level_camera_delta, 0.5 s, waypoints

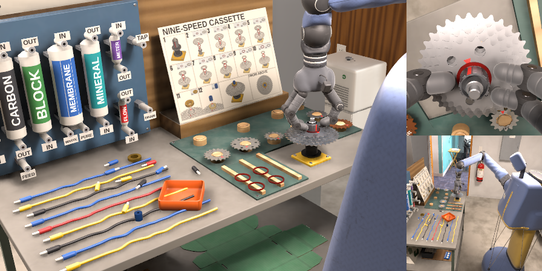R 272 600 1365, 0 100 0, -98 0 -18, 40, tips 0 -32 160, 15 30 161, -15 30 161. Camera 1521, -2 41 91, 100 5 0

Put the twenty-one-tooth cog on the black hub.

R442445522500500500534t500481517i500516516m500516516
